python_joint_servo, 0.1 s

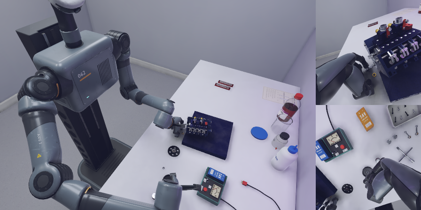R joints 47 46 -44 64 -88 89 -97, 562 -119 103, -39 82 -42, 17 -38 -91, 0, tips 24 43 81, 23 47 124, 6 44 75, -13 40 67. L joints 2 -1 -18 110 139 113 -68, 471 165 5, 31 2 -95, 24 -97 6, 10, tips 17 -27 108, 26 -65 108, 6 -44 75, -13 -40 67. Torso joints 649. Camera 672 -424 832, -35 61 -71, 87 50 0
right.servo_j([0.816, 0.796, -0.766, 1.124, -1.535, 1.547, -1.696])
right.gripper.move(0.000)
right.move_thumb(0.024, 0.043, 0.081)
right.move_index(0.023, 0.047, 0.124)
right.move_middle(0.006, 0.044, 0.075)
right.move_ring(-0.013, 0.040, 0.067)
left.servo_j([0.043, -0.014, -0.310, 1.921, 2.433, 1.970, -1.181])
left.gripper.move(0.010)
left.move_thumb(0.017, -0.027, 0.108)
left.move_index(0.026, -0.065, 0.108)
left.move_middle(0.006, -0.044, 0.075)
left.move_ring(-0.013, -0.040, 0.067)
torso.move(0.649)

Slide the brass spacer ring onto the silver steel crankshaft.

right.move_thumb(0.025, 0.045, 0.081)
left.servo_j([0.045, -0.011, -0.300, 1.911, 2.442, 1.929, -1.170])
left.gripper.move(0.011)
left.move_index(0.025, -0.065, 0.108)
